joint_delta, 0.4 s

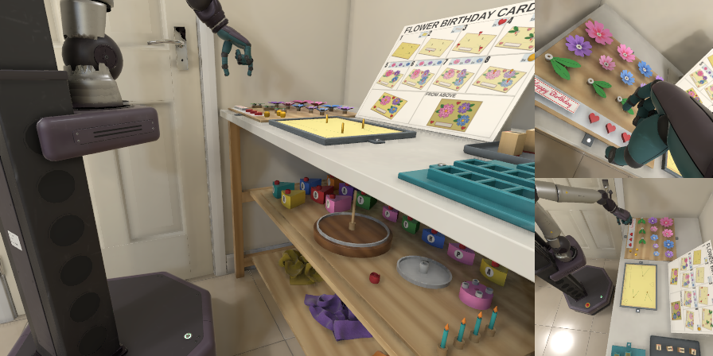R joints 5 5 4 113 -38 37 63, 498 -64 920, 0 0 -100, 78 -62 0, 40, tips 15 9 124, 15 84 125, 6 44 75, -10 40 66, -21 39 59. Torso joints 529. Base. Camera -350 -697 901, 81 50 -31, 52 -85 0

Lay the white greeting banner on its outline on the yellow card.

R503494503495510509488501t500500500i500500500m500500500r500500500l500500500 T475
